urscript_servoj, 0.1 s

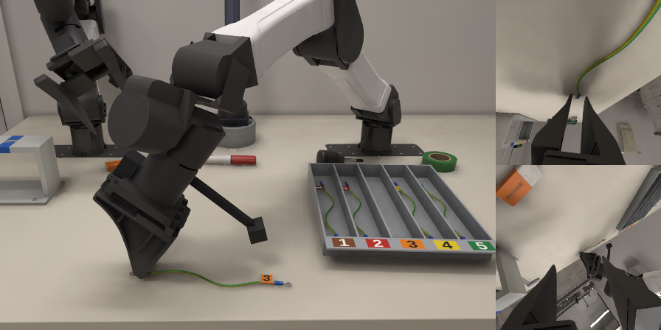R joints 12 -58 146 47 71 19, 213 -197 123, 59 46 -67, -18 88 45, 75. L joints 40 56 50 47 65 -50, 476 -99 15, 4 -59 -81, 99 -6 10, 21. Camera 924 21 344, -92 1 -40, 1 100 0
servoj([0.2162, -1.0204, 2.5433, 0.8258, 1.2458, 0.3344]) # right
rq_move(0) # right
servoj([0.6913, 0.9726, 0.8775, 0.8222, 1.1307, -0.8698]) # left
rq_move(184) # left

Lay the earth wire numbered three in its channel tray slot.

servoj([0.6915, 0.9725, 0.8799, 0.8201, 1.1304, -0.8690]) # left
rq_move(241) # left
